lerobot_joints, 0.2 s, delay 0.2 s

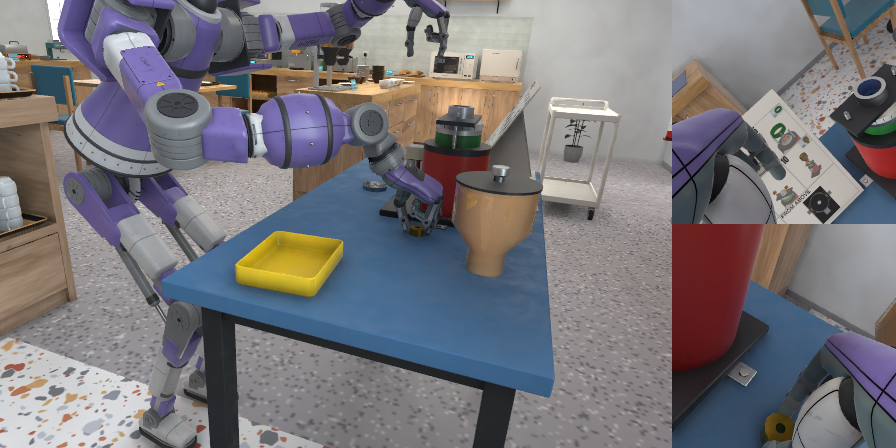R joints 91 30 -63 83 -134 58 -137, 645 -66 755, -4 20 -98, 98 17 0, 11, tips 16 28 124, 15 64 125, 7 45 63, -10 43 56. L joints 136 64 -72 104 83 -86 32, 543 269 1063, 0 0 -100, -99 16 0, 40, tips 15 -9 125, 15 -84 126, 7 -44 74, -10 -40 66. Torso joints 315. Base. Camera 831 -884 1057, -37 86 -34, 91 41 4
{"right_j1.pos": 90.5, "right_j2.pos": 29.7, "right_j3.pos": -63.1, "right_j4.pos": 82.7, "right_j5.pos": -133.7, "right_j6.pos": 58.0, "right_j7.pos": -137.4, "right_grip.pos": 11, "right_thumb_x.pos": 15.6, "right_thumb_y.pos": 28.5, "right_thumb_z.pos": 124.0, "right_index_x.pos": 15.1, "right_index_y.pos": 63.9, "right_index_z.pos": 125.4, "right_middle_x.pos": 6.8, "right_middle_y.pos": 44.8, "right_middle_z.pos": 63.0, "right_ring_x.pos": -10.4, "right_ring_y.pos": 42.8, "right_ring_z.pos": 55.7, "left_j1.pos": 136.2, "left_j2.pos": 63.6, "left_j3.pos": -72.0, "left_j4.pos": 104.3, "left_j5.pos": 83.2, "left_j6.pos": -85.6, "left_j7.pos": 31.6, "left_grip.pos": 42, "left_thumb_x.pos": 14.8, "left_thumb_y.pos": -8.7, "left_thumb_z.pos": 124.8, "left_index_x.pos": 15.4, "left_index_y.pos": -83.6, "left_index_z.pos": 125.9, "left_middle_x.pos": 6.6, "left_middle_y.pos": -43.6, "left_middle_z.pos": 74.2, "left_ring_x.pos": -9.8, "left_ring_y.pos": -40.4, "left_ring_z.pos": 66.2, "t1.pos": 314.6, "forward.pos": 0.0, "left.pos": 0.0, "turn_left.pos": 0.0}

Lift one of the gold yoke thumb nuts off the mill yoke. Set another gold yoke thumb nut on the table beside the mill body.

{"right_j1.pos": 90.6, "right_j2.pos": 29.7, "right_j3.pos": -63.1, "right_j4.pos": 82.8, "right_j5.pos": -133.6, "right_j6.pos": 58.2, "right_j7.pos": -137.3, "right_grip.pos": 13, "right_thumb_x.pos": 16.0, "right_thumb_y.pos": 26.6, "right_thumb_z.pos": 124.1, "right_index_x.pos": 15.0, "right_index_y.pos": 65.8, "right_index_z.pos": 125.5, "right_middle_x.pos": 6.8, "right_middle_y.pos": 44.8, "right_middle_z.pos": 63.0, "right_ring_x.pos": -10.4, "right_ring_y.pos": 42.8, "right_ring_z.pos": 55.6, "left_j1.pos": 136.2, "left_j2.pos": 63.6, "left_j3.pos": -72.0, "left_j4.pos": 104.3, "left_j5.pos": 83.2, "left_j6.pos": -85.6, "left_j7.pos": 31.6, "left_grip.pos": 41, "left_thumb_x.pos": 14.9, "left_thumb_y.pos": -8.8, "left_thumb_z.pos": 124.8, "left_index_x.pos": 15.4, "left_index_y.pos": -83.3, "left_index_z.pos": 125.8, "left_middle_x.pos": 6.6, "left_middle_y.pos": -43.5, "left_middle_z.pos": 74.3, "left_ring_x.pos": -9.9, "left_ring_y.pos": -40.4, "left_ring_z.pos": 66.0, "t1.pos": 314.6, "forward.pos": 0.0, "left.pos": -0.1, "turn_left.pos": 0.0}
